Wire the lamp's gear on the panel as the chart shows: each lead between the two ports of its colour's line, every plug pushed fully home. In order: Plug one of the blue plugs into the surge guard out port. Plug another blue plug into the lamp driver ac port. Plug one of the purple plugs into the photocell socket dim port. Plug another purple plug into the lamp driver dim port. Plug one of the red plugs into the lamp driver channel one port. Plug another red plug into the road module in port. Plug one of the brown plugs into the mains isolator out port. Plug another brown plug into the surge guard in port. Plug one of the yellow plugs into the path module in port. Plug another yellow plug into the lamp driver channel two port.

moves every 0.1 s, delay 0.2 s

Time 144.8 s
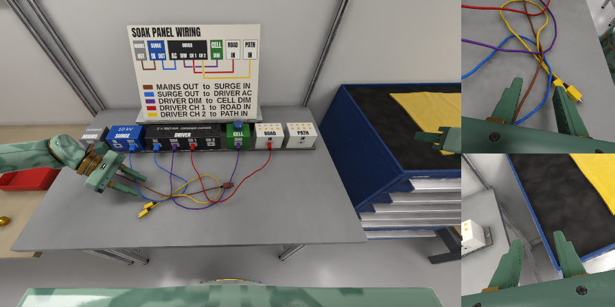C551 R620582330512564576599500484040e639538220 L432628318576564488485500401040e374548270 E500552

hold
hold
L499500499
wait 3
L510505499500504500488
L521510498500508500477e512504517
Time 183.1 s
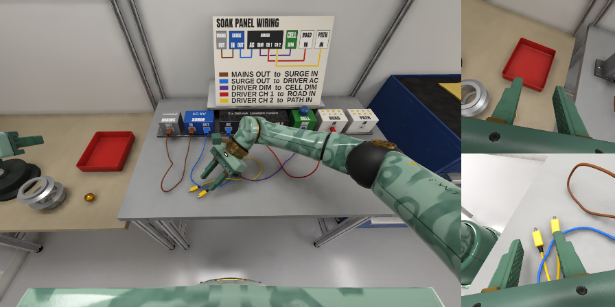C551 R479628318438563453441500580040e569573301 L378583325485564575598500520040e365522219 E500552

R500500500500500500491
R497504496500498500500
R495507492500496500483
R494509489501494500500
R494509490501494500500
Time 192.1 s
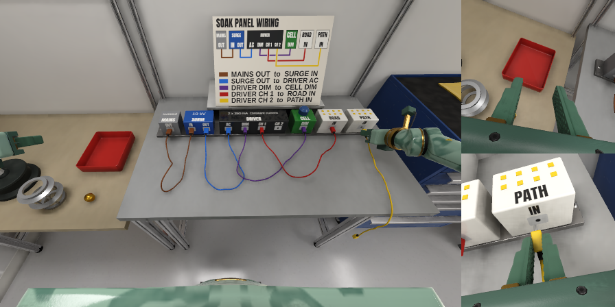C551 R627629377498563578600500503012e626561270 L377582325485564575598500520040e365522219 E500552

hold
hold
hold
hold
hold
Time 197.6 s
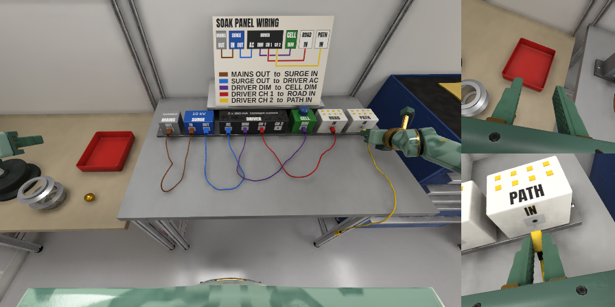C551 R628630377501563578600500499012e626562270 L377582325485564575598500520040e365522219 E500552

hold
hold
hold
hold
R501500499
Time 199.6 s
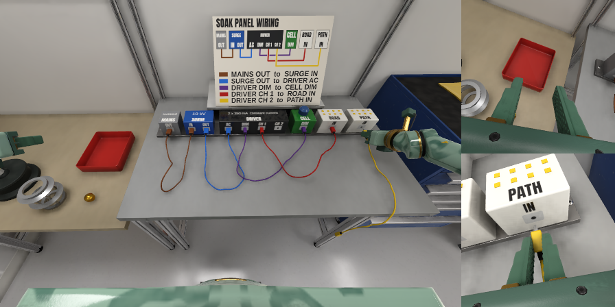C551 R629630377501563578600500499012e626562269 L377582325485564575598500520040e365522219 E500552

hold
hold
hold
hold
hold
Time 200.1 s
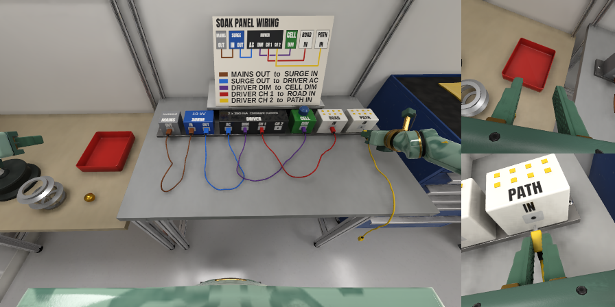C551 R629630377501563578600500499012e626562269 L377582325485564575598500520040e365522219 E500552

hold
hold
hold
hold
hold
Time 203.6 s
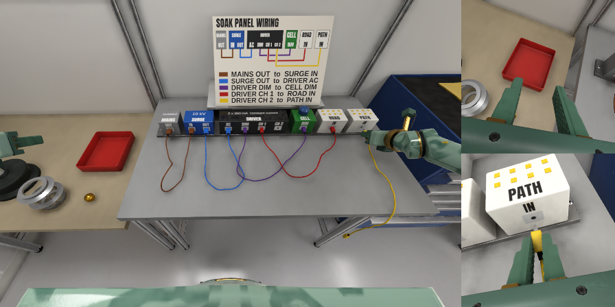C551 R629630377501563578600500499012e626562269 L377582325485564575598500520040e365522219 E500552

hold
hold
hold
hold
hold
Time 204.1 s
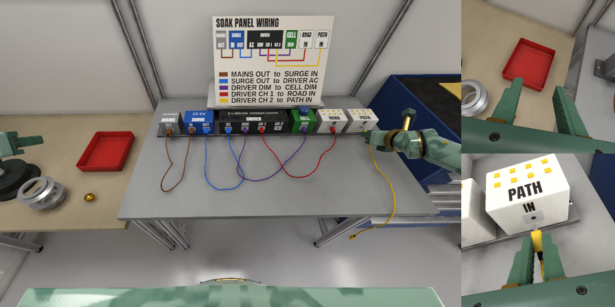C551 R629630377501563578600500499012e626562269 L377582325485564575598500520040e365522219 E500552

hold
hold
hold
hold
hold
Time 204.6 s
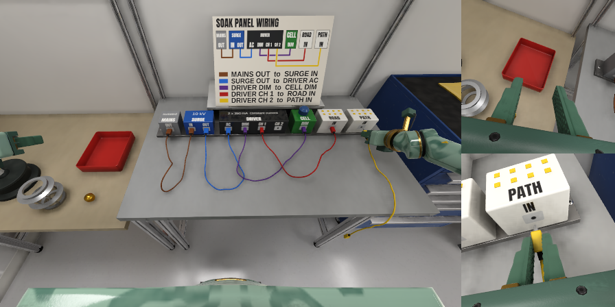C551 R629630377501563578600500499012e626562269 L377582325485564575598500520040e365522219 E500552

hold
hold
hold
hold
hold
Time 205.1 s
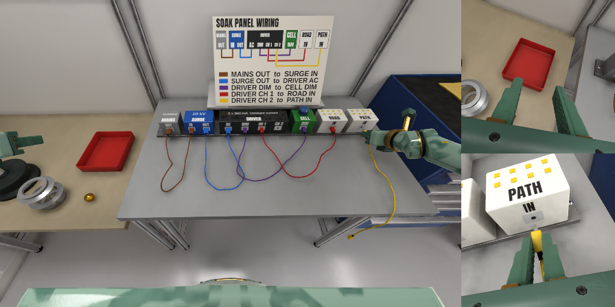C551 R629630377501563578600500499012e626562269 L377582325485564575598500520040e365522219 E500552

hold
hold
R501499501493500499500
R502499502487500499500
R501498502489499500500
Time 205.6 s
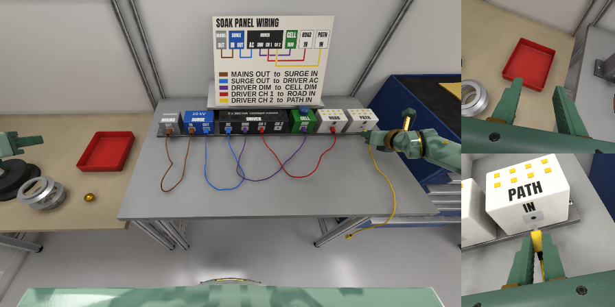C551 R629630376501564577600500499012e625561270 L377582325485564575598500520040e365522219 E500552

hold
R500499500499500500500
hold
hold
hold
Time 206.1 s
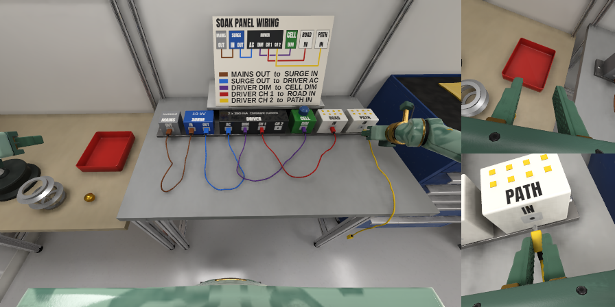C551 R629630377501573569600499500012e624559274 L377582325485564575598500520040e365522219 E500552

hold
hold
hold
hold
hold
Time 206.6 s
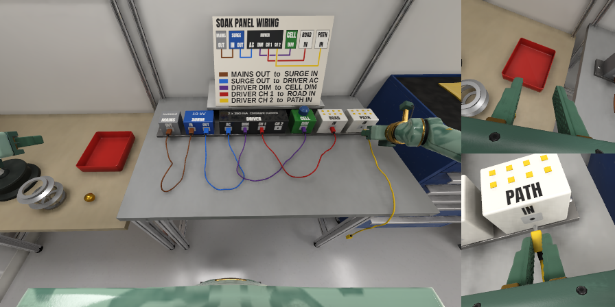C551 R629630377501573569600499500012e624559274 L377582325485564575598500520040e365522219 E500552

R500499500
R499499502
R499499504
R499499505
R499499506
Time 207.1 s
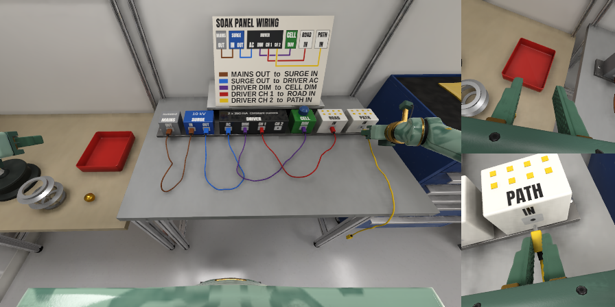C551 R629630378501573569600499500012e624559274 L377582325485564575598500520040e365522219 E500552

R499499506
R500499505
R501499505
R501498507
R500498508
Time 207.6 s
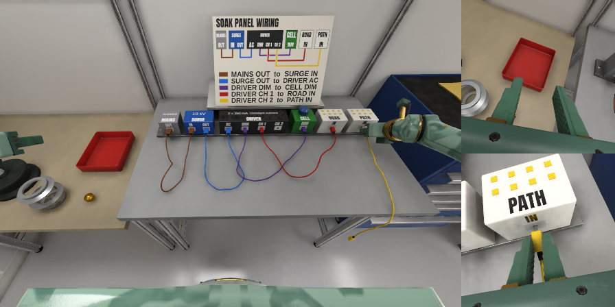C551 R628630381500573568600499500012e621560277 L377582325485564575598500520040e365522219 E500552

R501498509
R501498510
R501498511
R501498511
R501498512
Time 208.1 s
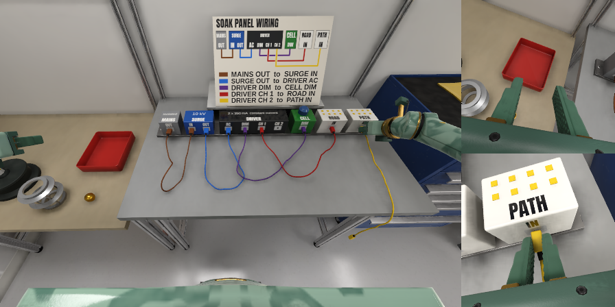C551 R628630383500574567600499500012e619561280 L378582325485564576598500520040e365522219 E500552

R500501501500500500500
R500500501502500499500
R500500502
hold
hold
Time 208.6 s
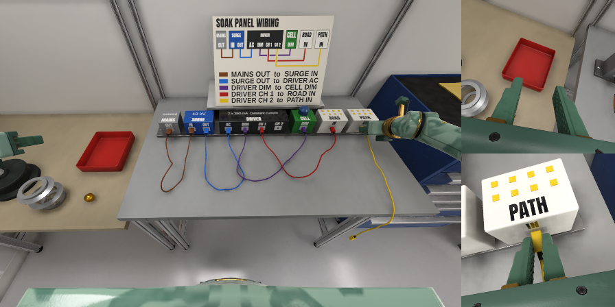C551 R628630382500574567600499501012e620560279 L377582325485564576598500520040e365522219 E500552

hold
R500499501502501500500
R500499499
hold
hold
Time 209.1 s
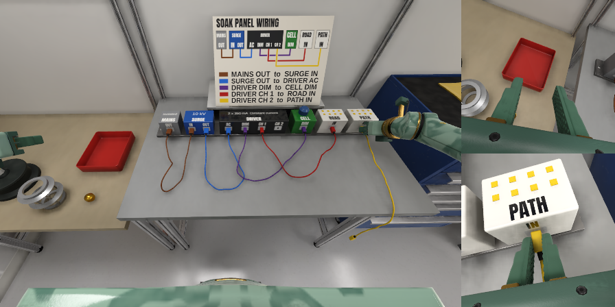C551 R628630382501573568600499500012e620560278 L377582325485564575598500520040e365522219 E500552

hold
R500498499501500500513
hold
R500499499500500500500
hold
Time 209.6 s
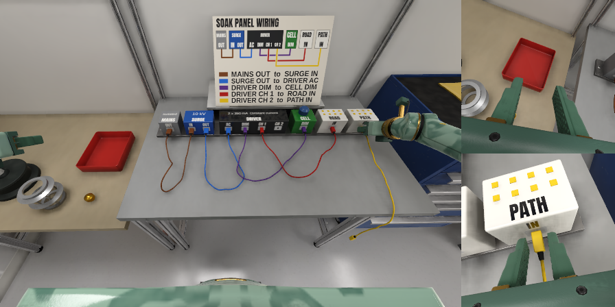C551 R628630382501573569600499500025e621560278 L377582325485564575598500520040e365522219 E500552

R500497498
R500492495
R500483486500500501504
R499475475499499502500
R499476463497497501500
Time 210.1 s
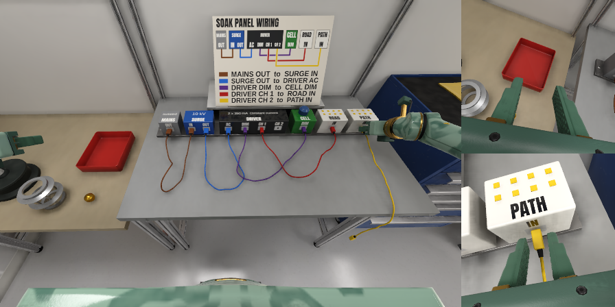C551 R628626379501573569600499500029e624557274 L377582325485564575598500520040e365522219 E500552

R498481453495495501500
R497489446494494501500
R497494442494494501500
R497499439493494501500
R497501440493493500500
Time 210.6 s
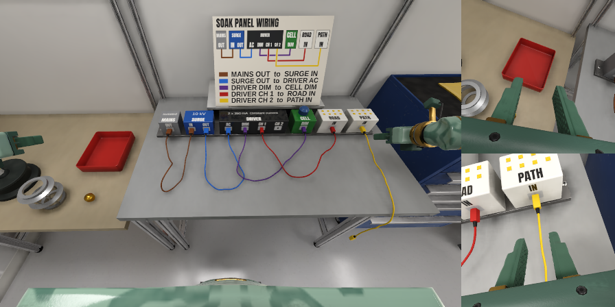C551 R628617355496578563600500508029e636546253 L377582325485564575598500519040e365522219 E500552

R497504440494494500500
R497506438496496500500
R498511439
R498518442
R498523452499499501500e498492477
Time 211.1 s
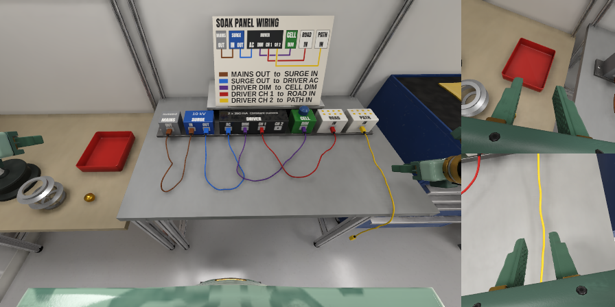C551 R628619323492582556599499515029e640536230 L377582325485564576598500520040e365522219 E500552

R498522467
R499516481
R499507492
hold
hold
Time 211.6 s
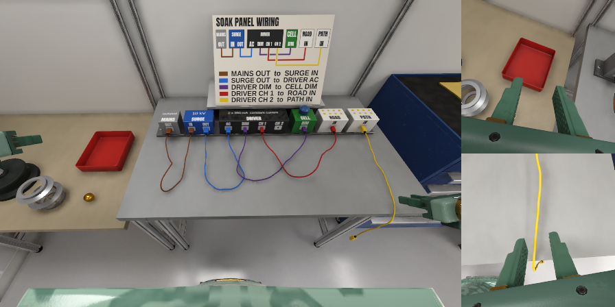C551 R627628308491582556599500516029e639533223 L378582325485564575598500520040e365522219 E500552

hold
hold
R496507505499502500496
R493513510498503500493
R493517511498502499500
R495518507498502499500
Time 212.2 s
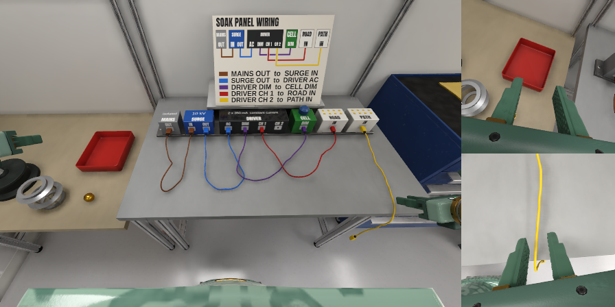C551 R626630310492583555599500514022e640536226 L378582325485564575598500520040e365522219 E500552

R497516503
R499512500
R500506499
R500502499500500500478
hold
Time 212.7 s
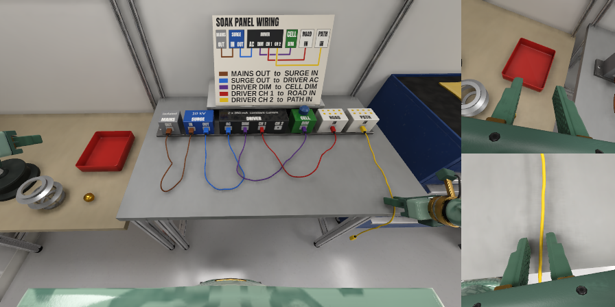C551 R624638312494584554599500512022e640540232 L377582325485564575598500520040e365522219 E500552

hold
hold
R500499500
R500494501501499500500
R500487503
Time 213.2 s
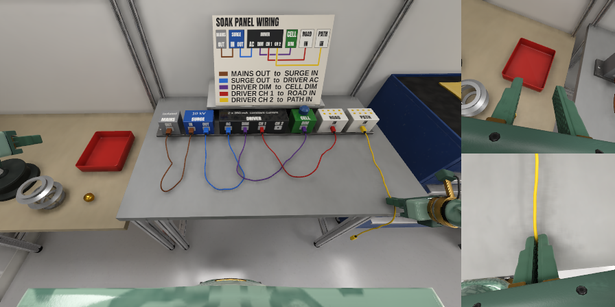C551 R624638312494584554599500512003e640540232 L377582325485564575598500520040e365522219 E500552

R499476504503498501500
R499466506505496501500
R499457508506494501500
R499453509506494501500
R498452512507494501500e497489482
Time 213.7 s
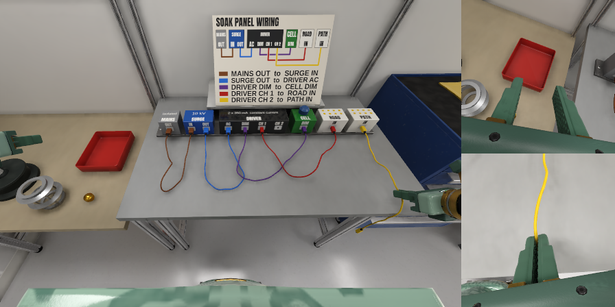C551 R624623314489581558598500518003e639534225 L377582325485564575598500520040e365522219 E500552

R497454514507494502500
R497456518506494502500
R496458521505495502500
R495459523505495502500
R495460523506495501500
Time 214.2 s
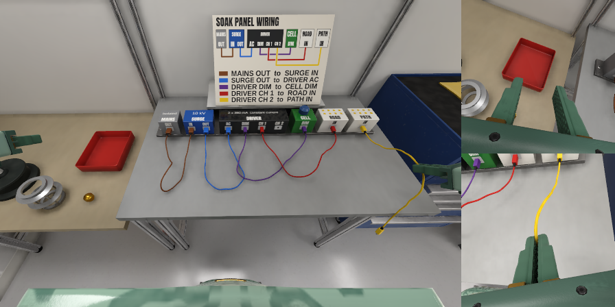C551 R623599322481574565596500528003e638530219 L377581325485564575598500520040e365521219 E500552

R494464523506495501500
R493469524505496502500
R492475527504497502500
R491480528503497501500
R490483528503497500500
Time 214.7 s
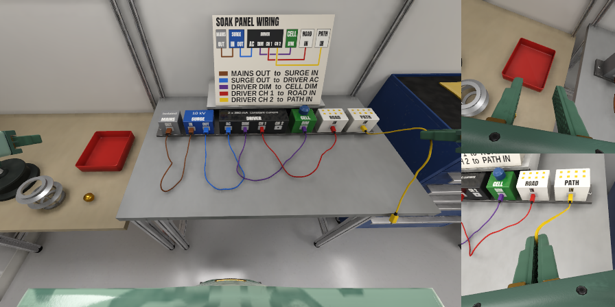C551 R619582335473567569593501536003e639532225 L377581325485564575598500520040e365521218 E500552

R490483527502498501500
R490486524502499501500
R490489521
R491490518
R491492517
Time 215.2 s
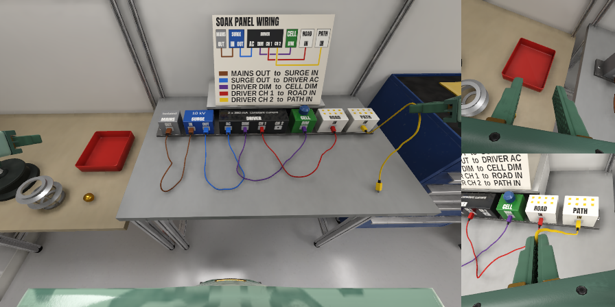C551 R614575348470565570592501539003e639537237 L377581325485564575598500520040e365521218 E500552

R492493513e498501514
R494495509e500499510
R497497504e499499505
Re500500501
hold
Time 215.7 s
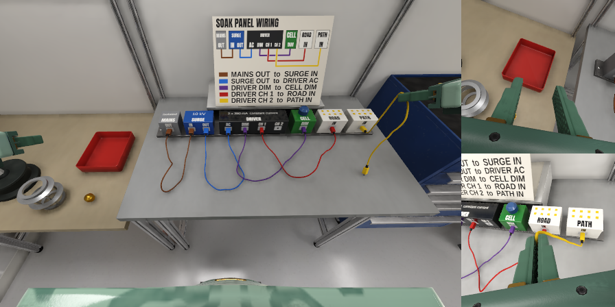C551 R611573355471565570592500538003e639539244 L377582325485564575598500520040e365522219 E500552

hold
hold
R499498499
hold
hold
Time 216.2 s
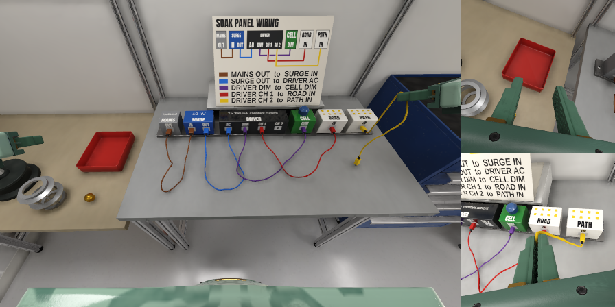C551 R611573355471565570592500538003e639539244 L377582325485564575598500520040e365522219 E500552

R502497503499500499500
R505494508497500498500
R509492512495501498500
R512491513494501498500
R516492507495501498500
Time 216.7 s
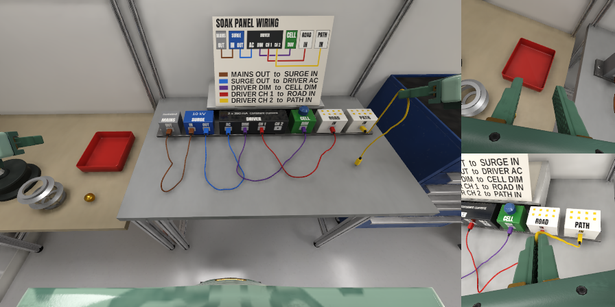C551 R613572358472568568593500538003e638539249 L377582325485564575598500520040e365522219 E500552

R519495499497501498500
R520499491
R518502485499500499500
R515505481
R513506478
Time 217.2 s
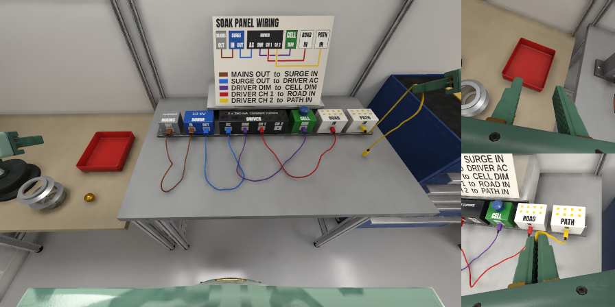C551 R622570358475573564593500537003e638539250 L377582325485564575598500520040e365522219 E500552

R512508478
R512509477500500501500
R512510478
R512512478
R511514479501499500500
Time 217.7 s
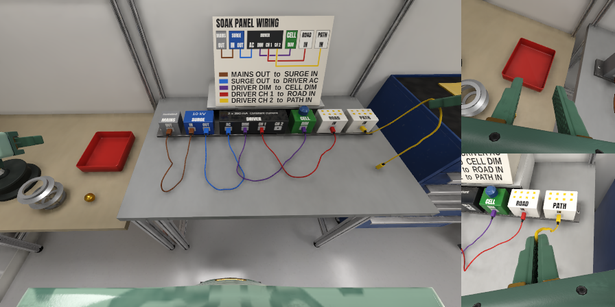C551 R629575346475573564593500537003e639537238 L377582325485564575598500520040e365522219 E500552

R511515479
R511516479501499500500
R510518480e500499483
R509521480501499501500
R509522481
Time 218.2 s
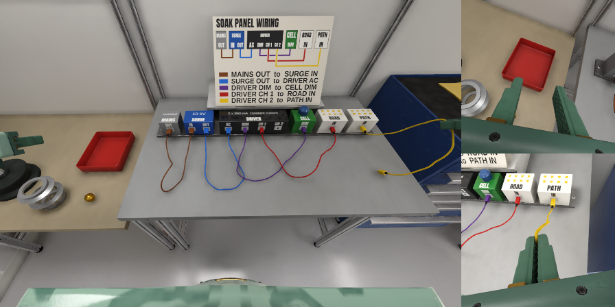C551 R634583336474572564592499539003e640534228 L377582325485564575598500520040e365522219 E500552

R509523482500499500500
R508524483500499500500
R507527484501499500500
R507530485
R507531485
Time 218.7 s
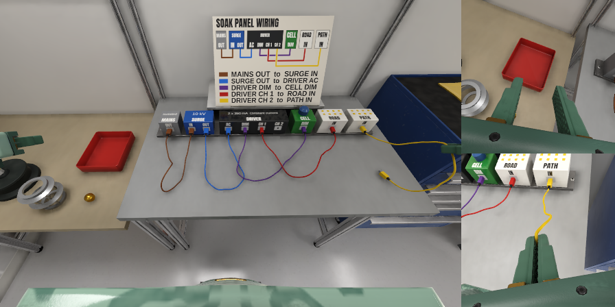C551 R639596327471570565591500541003e639534223 L377582325485564575598500520040e365522219 E500552

R506531487501499500500
R505532489
R505532492
R504531494
R503530495500499500500
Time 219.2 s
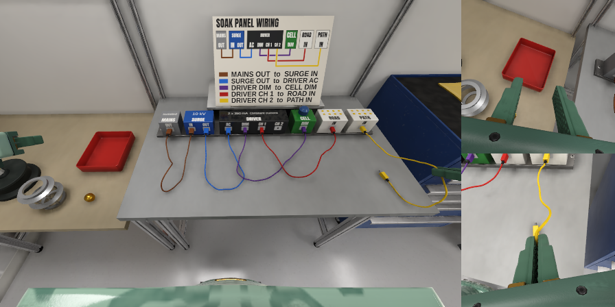C551 R642613321470569566591500542003e639537225 L377582325485564575598500520040e365522219 E500552

R503529496
R503529496500499499500
R502524497
R502517498
R501509498
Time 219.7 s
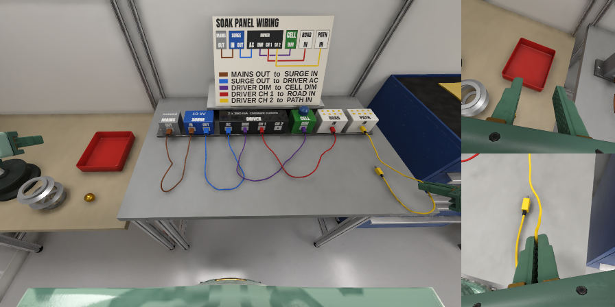C551 R643628319469568566590500543003e640541232 L377582325485564575598500520040e365522219 E500552

hold
hold
R500500500
hold
hold
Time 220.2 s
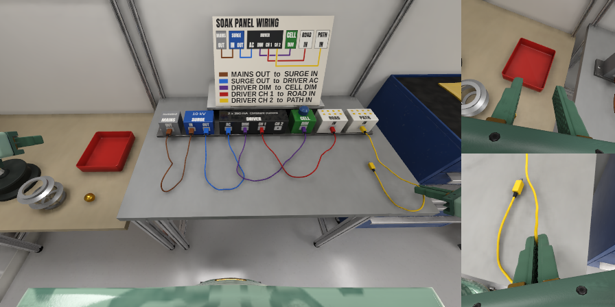C551 R643630319469568566590500543003e640542234 L377582325485564575598500520040e365522219 E500552

hold
hold
R500501500501500500521
R500503500501500500525
hold
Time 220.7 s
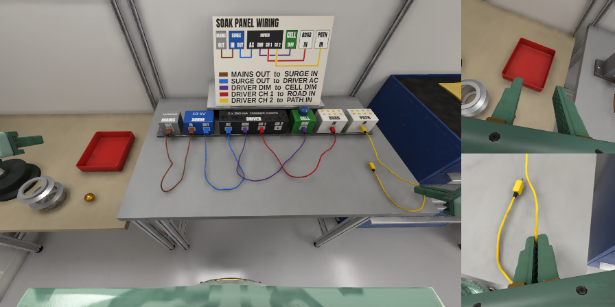C551 R643630319469568566590500543008e640542234 L377582325485564575598500520040e365522219 E500552

R500500499500500500505
R500493499
R499486499500500500507
R496480502500503501500
R490479509501508501500
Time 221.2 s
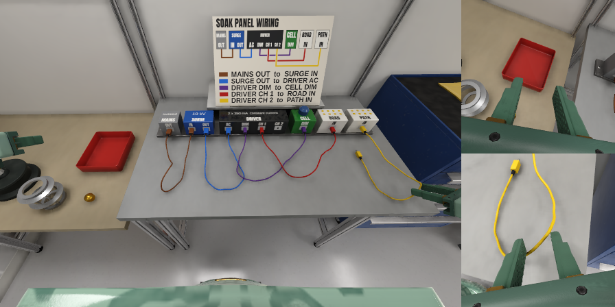C551 R643628319469568567590499543040e640541232 L377582325485564575598500520040e365522219 E500552

R480486521502515501500
R473494530503520501500
R475500528503517501500
R483503519502512500500
R487505514501509500500
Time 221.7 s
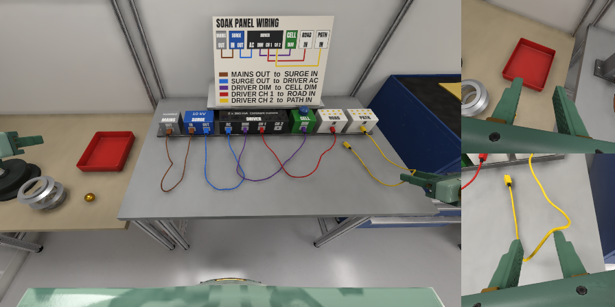C551 R633623329485565574598500519040e640540232 L378582325485564575598500520040e365522219 E500552

R488506511500508500500
R487506512500509500500
R486508513501509500500
R487507511501507499500
R493504506500504500500
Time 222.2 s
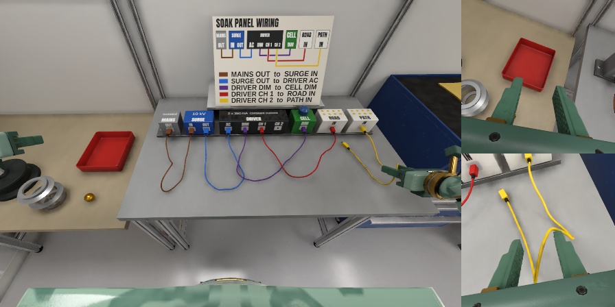C551 R626626336498564577600501503040e639543240 L378582325485564575598500520040e365522219 E500552

hold
R500500499500500500500
hold
hold
hold
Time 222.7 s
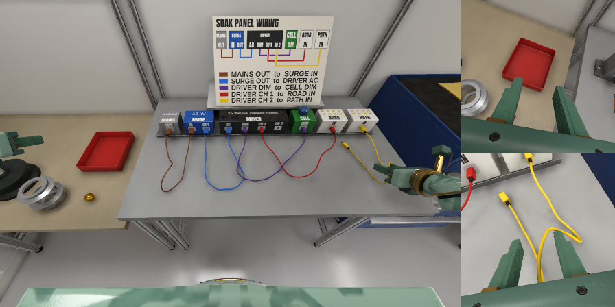C551 R624627337501564577600500499040e639544242 L377582325485564575598500520040e365522219 E500552

R500495498501497500500
R499489495502493500500
R497481492503488500500
R496476492503484500500
R494474498503481501500
R492476508502480501500
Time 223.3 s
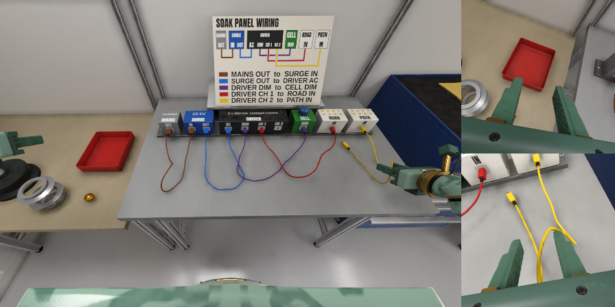C551 R623622335491562578599500512040e640541235 L377582325485564575598500520040e365522219 E500552

R491485518500485500500
R490497524497492499500
R490501526497495499500
R490505529498497499500e495521523
R489512535498498499500e493525528
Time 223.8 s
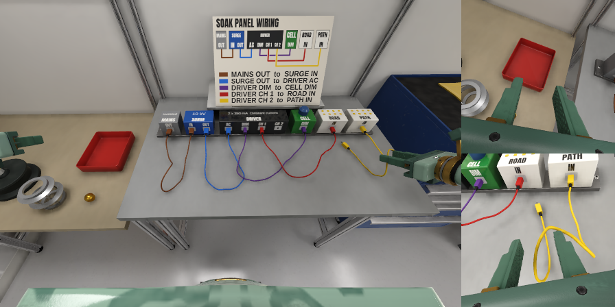C551 R619615342472562573593500536040e639543240 L377582325485564575598500520040e365522219 E500552

R489520536498500500500e489528533
R490519538500501500500
R492521528500502499500
R494517518
R498511509
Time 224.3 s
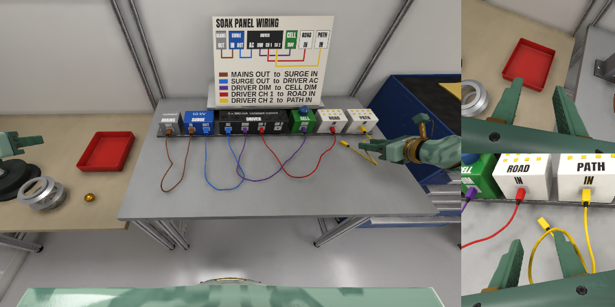C551 R613623359471564571593501537040e633556256 L377583325485564575598500520040e365522219 E500552

hold
hold
R500500499
hold
hold
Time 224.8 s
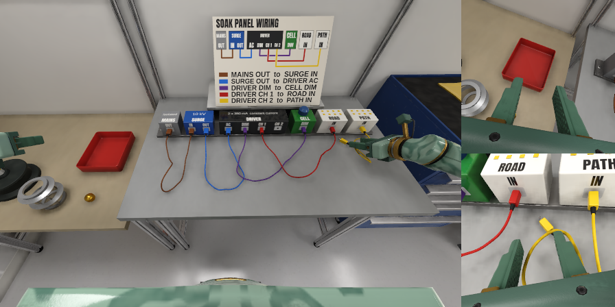C551 R612627363472564571593500536040e632558259 L377583325485564575598500520040e365522219 E500552

hold
hold
hold
hold
hold
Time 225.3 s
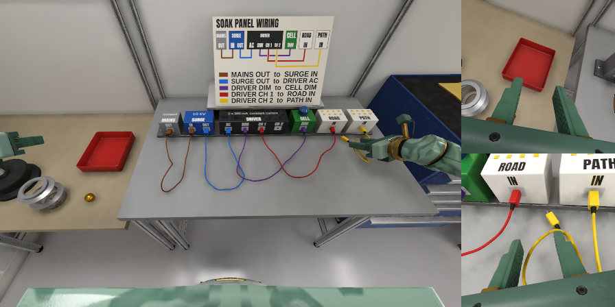C551 R612627363472564571593500536040e632558259 L377583325485564575598500520040e365522219 E500552

hold
hold
R502495494499500500500
R504489488498500500500
R506481480498501499500
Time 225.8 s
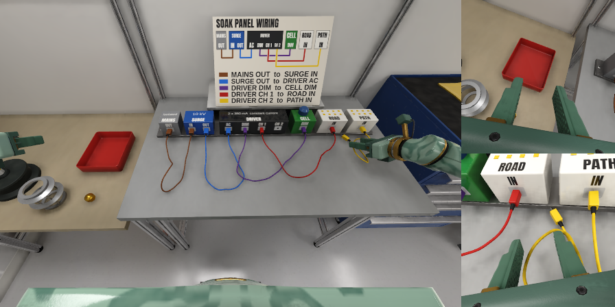C551 R612627363472564571593500536040e632558258 L377583325485564575598500520040e365522219 E500552

R507474475497501499500
R508468474497500500500
R507465474497499500500
R506462478499499500500
R504460484501500501500
